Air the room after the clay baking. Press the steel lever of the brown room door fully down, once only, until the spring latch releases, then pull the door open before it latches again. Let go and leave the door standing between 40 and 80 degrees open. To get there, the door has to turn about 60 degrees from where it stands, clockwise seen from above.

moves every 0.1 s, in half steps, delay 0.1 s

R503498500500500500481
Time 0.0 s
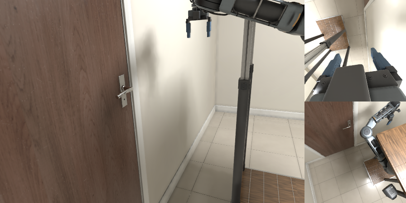C519 R562515541500600500410500544094e557475453

R495500493500500503500
R484506482503500506500
R463516463505500510500
R443524444506500514500
R432528435508500515500
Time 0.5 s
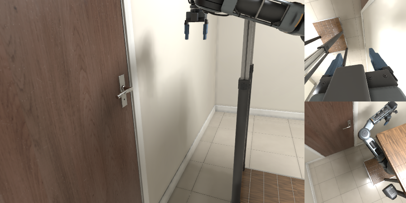C519 R558517536496600502410495544084e556476447

R431530431509500517500
R432528432508500518500
R434528433508500518500
R429530432508500518500
R429528432509500517500e511536417
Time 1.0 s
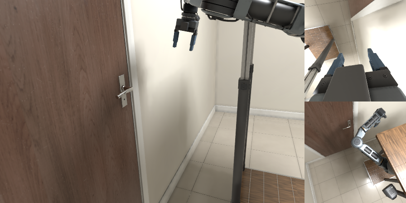C519 R538526517480598510412478543075e556481423

R431526433509500517500e513540424
R432528432508500518500
R432528432508500518500
R432528432508500518500
R431528431508500518500
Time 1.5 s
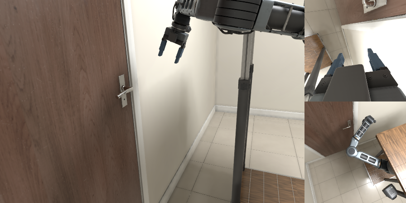C519 R517535496464591518418459540075e560491402

R429526432509500517500
R431526433508498515500
R434526433508498518500
R432526432508500518500
R431528431508500518500e528554455
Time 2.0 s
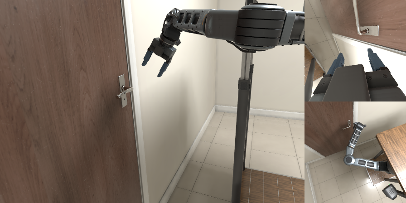C519 R497544477449583525426444536075e567502385

R432526432508500518500e528558464
R434524433509500517500e530552465
R442522441508500515500
R456518454505500513500
R475504474503500508500
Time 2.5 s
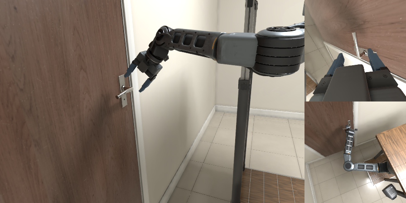C519 R479551459438572531435431532075e575516376

R490502490
hold
hold
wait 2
R503496503
R504494504
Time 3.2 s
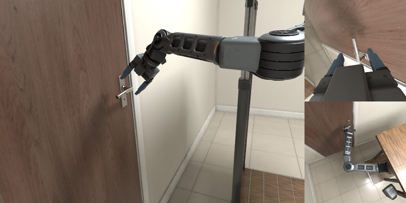C519 R477552457436570531437429531075e576518374

R504492504
hold
hold
R485516508500500500460
R465536514500500500460
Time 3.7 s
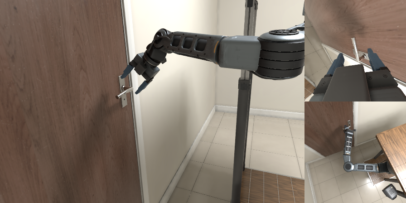C519 R477552457436570531437429531075e576518375

R453548519500500500460
R451548517
R458542516500500500460
R471528514499500501460
R483516512499500501460
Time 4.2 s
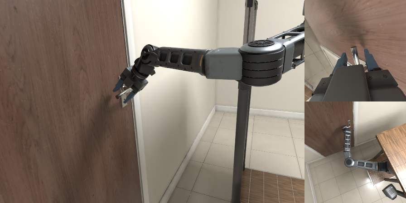C519 R464565461437571531436429531050e570524384

R493508505500500500460
R497502503500500500464
R500500503
R504508504506500497500
R506516505514500494500
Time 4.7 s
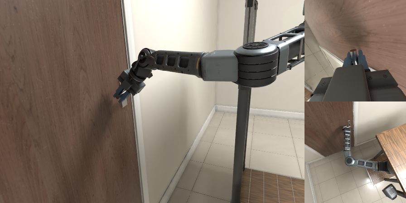C519 R462567462437571532436429530021e568525387

R507528510524502489500
R509534514529502486500
R509536517531502485500
R509534519531502485500
R512534522532502483500
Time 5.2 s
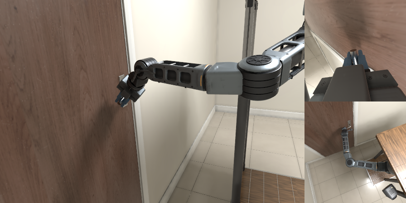C519 R463573464445567550427432512020e570534386

R514534526532502483500
R515532528529500483500
R514530529526500486500
R515530531522502488500
R515528531515502489500
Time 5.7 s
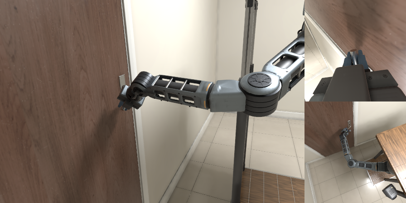C519 R465578469454556569418443492020e573546389

R515524528508502494500
R512520525
R512520522499504499500
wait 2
R518520519499506499500
R526520516
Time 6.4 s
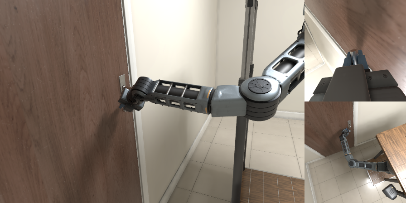C519 R466579470456553572417446488020e574550391

R541520505499510499500
R558518496499514499500
R573518483497516500500
R582516470493518502500
R587512456487522505500
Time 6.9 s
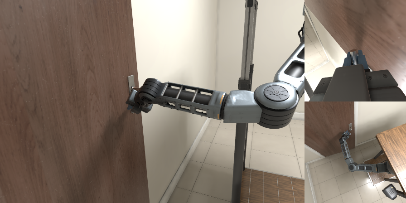C519 R478579463461553575416446495020e581553383

R588506443483524509500
R587502433479524514500
R581500430481522515500e566504449
R578498425479524516500e568502453
R573496421481524518500
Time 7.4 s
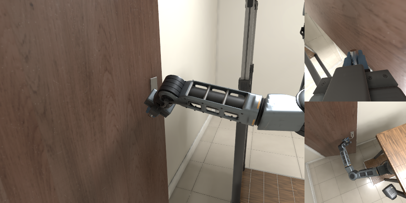C519 R497578445469560574421440515021e598553368

R568494418481522518500
R565492415482522519500
R560490411482522519500
R557490409485522519500
R554488406487522518500
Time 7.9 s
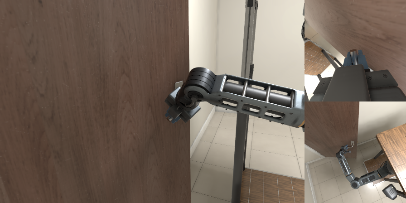C519 R517573418473567569438433541021e616550356

R551486400485522519500
R546486401488520519500
R543488401491520516500
R540488398491520516500
R535488394492520514500
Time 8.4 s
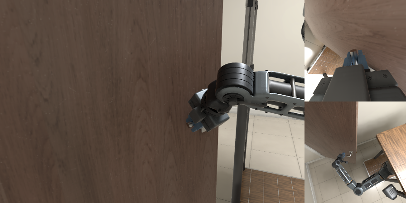C519 R531569392475570567460430558021e632547350

R533490394493518513500
R527490394495516512500
R522494403495514509500
R515494419496512507500
R507494439497512506500
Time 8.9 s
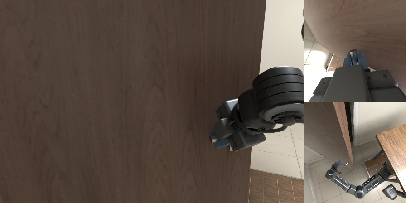C519 R540567364480571568477429567021e637542347

R504492452499510504500
R499492469e485498502
R497494483497504503500e483512506
R494494495e489510506
hold
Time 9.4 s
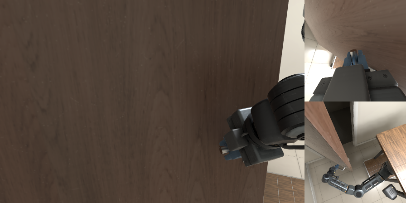C519 R542567354484571569482429568020e634540347

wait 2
R493492502499500504540
R493492502499500504540
R494490500497502503540
R493490499497502503540
R494488497499500504540
R500488494500500503540
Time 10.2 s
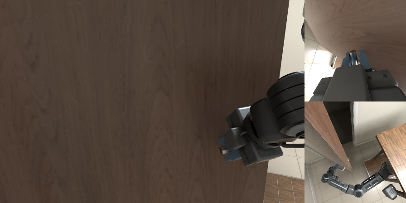C519 R541566354484571569482429569032e633540347

R505478486500498500539
R507464471500494500500
R510448454499486501500
R512438443499478501500
R511438444500476500500
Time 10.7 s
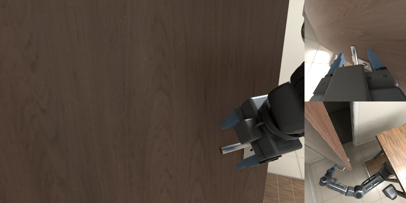C519 R543559347479571568479429568073e634536346

R509448452500478500500
R505468472500486500500
R501488493
hold
hold
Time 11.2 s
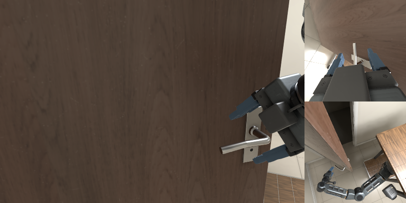C519 R544549336469571564469429564076e637530344

hold
hold
hold
R500498503
hold
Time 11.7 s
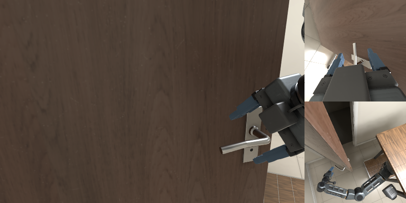C519 R544549336469571564469429564076e637530344

hold
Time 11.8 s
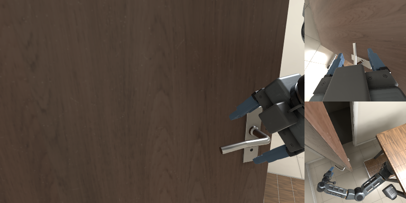C519 R544549337469571564469429564076e637530344

hold
hold
hold
hold
hold
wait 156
done
